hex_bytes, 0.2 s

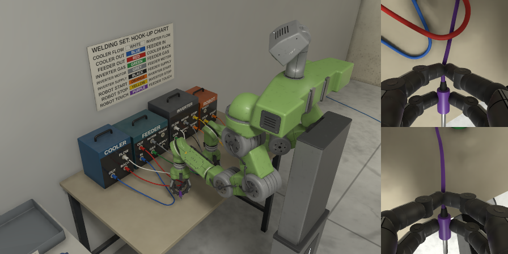R 105 1101 1318, 0 100 0, 94 0 34, 0, tips 18 -6 144, 18 4 142, -18 12 145, -18 -13 146. L -42 1128 1219, 0 100 0, 99 0 12, 0, tips 18 5 147, 18 -7 147, -18 -13 145, -18 12 145. Base. Camera 1227, 0 53 85, 100 -1 0

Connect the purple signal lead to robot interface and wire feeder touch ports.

8047FD802800800800FFF80080080080080080080080080080080C7F77F67FE7F0800800800FFF800800800800800800800800800800800800800800800
